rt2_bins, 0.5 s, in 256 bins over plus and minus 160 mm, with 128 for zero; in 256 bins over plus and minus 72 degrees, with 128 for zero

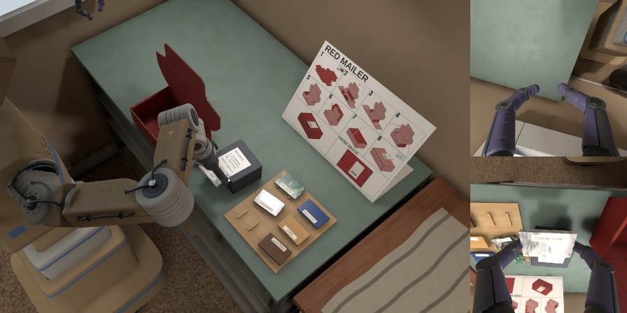R 437 -351 890, 24 0 -97, 5 100 1, 78, tips 0 -49 146, 0 45 146. L 492 336 992, 8 -6 -99, -96 -26 -7, 30, tips 0 23 146, 0 -23 147. Base. Camera 60 -880 1985, 35 41 -84, 75 -66 0

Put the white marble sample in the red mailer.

0 140 234 134 125 130 127 128 128 128 128 128 128 128 128 129 128 128 128 128 196 128 128 128 128 128 128 128 128 128
